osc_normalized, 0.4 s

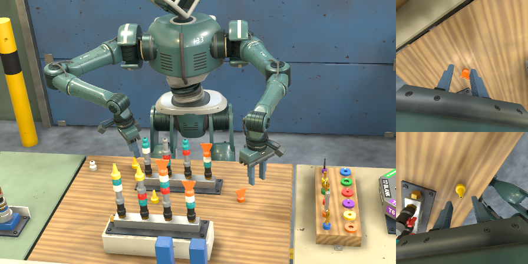R 401 -171 70, -9 14 -99, -86 -51 1, 42. L 628 266 105, 0 -1 -100, 67 -74 1, 36. Base. Camera 2140 228 1179, -86 -8 -51, -6 100 -6

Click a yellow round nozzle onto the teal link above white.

[0.006, -0.008, -0.012, -0.192, -0.123, 0.000, 0.35, 0.000, 0.000, 0.000, 0.000, 0.000, 0.000, 0.35, 0.000, 0.000, 0.000]
